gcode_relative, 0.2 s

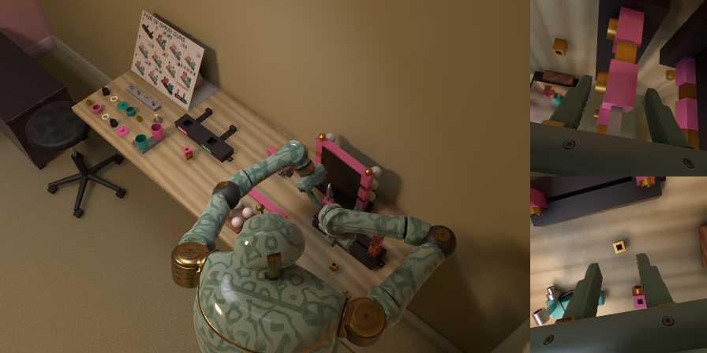R 382 -114 212, 23 -10 -97, -39 -92 0, 39. L 564 -13 150, -26 -62 -75, 92 -39 1, 57. Base. Camera -411 -201 1641, 54 23 -81, 35 -94 -3

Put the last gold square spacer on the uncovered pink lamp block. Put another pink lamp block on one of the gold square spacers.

T2 G91 G1 X2.2 Y24.0 Z14.8
